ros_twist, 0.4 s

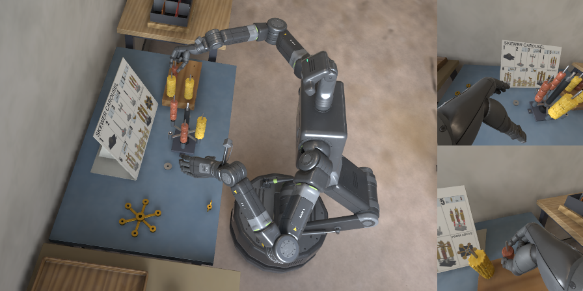R 656 -296 151, 32 56 -76, 87 -50 -1, 13, tips 16 26 124, 16 65 126, 6 44 71, -10 40 63, -21 40 56. L 484 219 216, 12 -69 -72, -99 -17 0, 96, tips 15 12 123, 21 -106 124, 4 -106 125, -13 -107 122, -28 -104 102. Base. Camera 463 1163 1626, -3 -58 -81, -99 -11 11

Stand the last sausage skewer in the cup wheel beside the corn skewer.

right_twist: {linear: {x: 0.000, y: 0.000, z: 0.070}, angular: {x: 0.00, y: 0.00, z: 0.00}}
right_gripper: {position: 0.000}
right_thumb: {thumb_x: 0.000, thumb_y: 0.000, thumb_z: 0.000}
right_index: {index_x: 0.000, index_y: 0.000, index_z: 0.000}
right_middle: {middle_x: 0.000, middle_y: 0.000, middle_z: -0.008}
right_ring: {ring_x: 0.000, ring_y: 0.001, ring_z: -0.007}
right_little: {little_x: -0.001, little_y: -0.001, little_z: -0.005}
left_twist: {linear: {x: 0.000, y: 0.000, z: 0.000}, angular: {x: 0.00, y: 0.00, z: 0.00}}
left_gripper: {position: 0.096}
left_thumb: {thumb_x: 0.000, thumb_y: 0.000, thumb_z: 0.000}
left_index: {index_x: 0.000, index_y: 0.000, index_z: 0.000}
left_middle: {middle_x: 0.000, middle_y: 0.000, middle_z: 0.000}
left_ring: {ring_x: 0.000, ring_y: 0.000, ring_z: 0.000}
left_little: {little_x: 0.000, little_y: 0.000, little_z: 0.000}
cmd_vel: {linear: {x: 0.000, y: 0.000}, angular: {z: 0.000}}
